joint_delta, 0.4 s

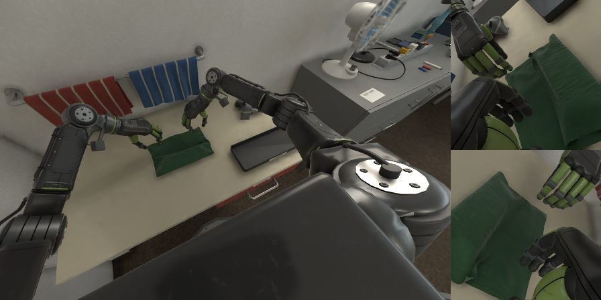R joints 61 29 -60 65 96 -74 -66, 548 -114 835, 0 5 -100, -1 100 5, 41, tips 15 19 124, 21 75 125, 4 75 125, -13 75 122, -28 77 110. L joints 50 24 -40 78 78 -83 -54, 523 86 855, 1 -5 -100, -4 100 -5, 40, tips 15 -20 125, 21 -74 126, 4 -74 125, -13 -75 122, -28 -77 110. Torso joints 392. Base. Head -26 57. Camera 86 -30 1347, 48 -23 -84, -44 -90 0

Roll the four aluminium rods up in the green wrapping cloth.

R523438492392509451389501t500500500i500500500m500500500r500500500l500500500 L545455482360523469355501t500500500i500500500m500500500r500500500l500500500 B500500500
